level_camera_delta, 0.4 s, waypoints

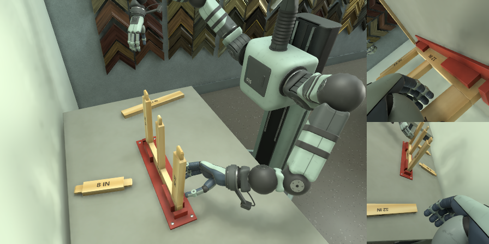R -177 399 1010, 9 100 1, -27 3 -96, 56, tips 13 5 104, 18 74 105, 3 74 105, -10 74 102. L 11 542 392, -89 27 -38, 38 -4 -92, 39, tips 11 -13 104, 17 -64 105, 3 -64 105, -10 -64 102. Base. Camera 637, 1 63 78, 100 -1 0

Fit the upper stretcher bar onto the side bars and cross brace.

R508560436500467493499t500500500i500500500m500500500r500500500 L553473530508494494519t501508500i500490500m500490500r500489500 B500500500
